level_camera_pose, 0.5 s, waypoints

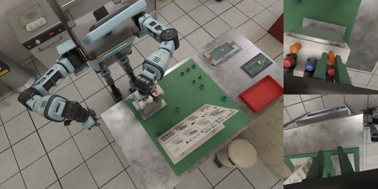R -299 898 211, 22 98 -1, -56 13 82, 29. L -37 946 359, 0 100 1, -83 1 -56, 16. Base. Camera 1180, -6 93 38, 100 6 0
R425725303522598499444513582029 L491737340500600501417501444016 B500500500

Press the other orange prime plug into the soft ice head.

L491739340500600501417501444000
